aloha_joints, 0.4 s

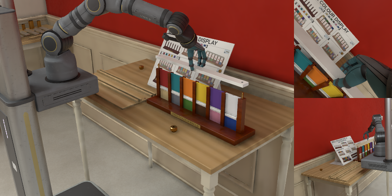R joints 59 46 -3 62 41 59 -78, 418 -440 1004, 0 0 -100, 100 -1 0, 25, tips 14 21 106, 18 59 106, 3 59 106. Torso joints 579. Base. Camera -530 -1346 1461, 56 72 -41, 78 -63 -5
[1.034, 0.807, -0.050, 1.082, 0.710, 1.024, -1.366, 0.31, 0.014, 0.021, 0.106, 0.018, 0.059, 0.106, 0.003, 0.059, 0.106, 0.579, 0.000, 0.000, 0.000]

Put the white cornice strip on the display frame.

[1.027, 0.801, -0.044, 1.137, 0.711, 0.983, -1.394, 0.13, 0.015, 0.035, 0.103, 0.018, 0.052, 0.105, 0.003, 0.052, 0.104, 0.579, 0.000, 0.000, 0.000]
